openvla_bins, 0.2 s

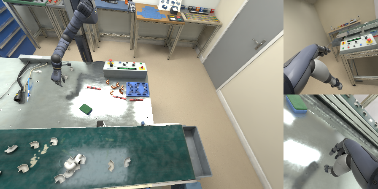R -720 -99 1078, -12 54 83, -5 83 -55, 20, tips 15 23 124, 15 72 126, 7 44 74, -10 40 66, -21 39 59. L -150 -1042 1496, -14 93 35, -51 -37 78, 96, tips 15 12 123, 21 -106 124, 4 -106 125, -13 -107 122, -28 -104 102. Base. Camera 1011, 13 -55 -83

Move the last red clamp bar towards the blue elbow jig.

128 128 128 128 128 128 54 128 128 128 128 128 128 128 128 128 128 128 128 128 128 128 128 128 128 128 128 128 255 128 128 128 128 128 128 128 128 128 128 128 128 128 128 128 175 128 125
